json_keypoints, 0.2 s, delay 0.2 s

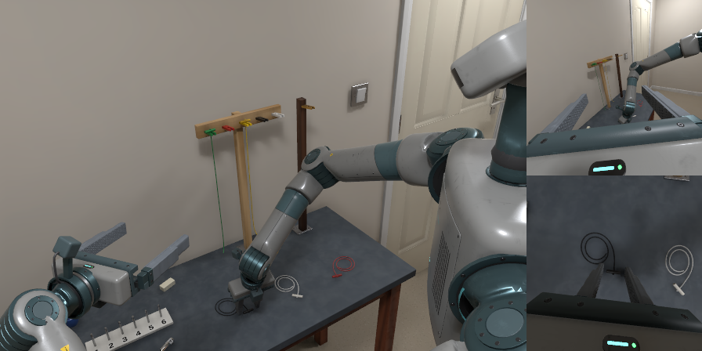R 592 -306 21, 22 -27 -94, -76 -65 0, 50. L 638 46 548, -12 -98 -16, -99 12 1, 128. Camera 257 592 1003, 24 -85 -48, -97 -25 -5
{"right": {"points": [565.0, -273.9, 133.6, 618.3, -283.0, 20.9, 565.5, -328.6, 21.2]}, "left": {"points": [651.9, 163.1, 567.5, 564.3, 54.4, 548.3, 711.2, 36.8, 547.4]}}

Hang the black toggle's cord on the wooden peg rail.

{"right": {"points": [566.1, -276.1, 126.9, 620.1, -285.2, 14.6, 567.0, -330.4, 14.4]}, "left": {"points": [651.5, 163.3, 567.5, 563.9, 54.5, 548.3, 710.9, 37.0, 547.5]}}
